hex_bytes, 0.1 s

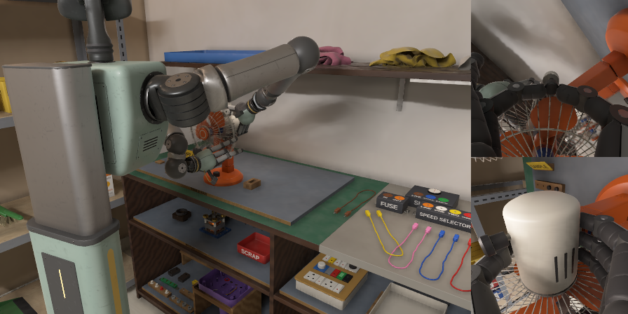R -37 348 1460, -64 59 50, 48 81 -35, 67, tips 0 -47 144, 23 36 146, 0 37 146, -23 38 146. L -45 438 1325, 71 8 70, -53 71 47, 9, tips 0 16 129, 23 -78 145, 0 -11 130, -23 -87 141. Base. Camera 1369, -1 31 95, 100 2 0

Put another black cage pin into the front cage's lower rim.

80080080080280D8149738008008008008008008008008008008008007FE7F8818800800800FFF800800800800800800800800800800800800800800800
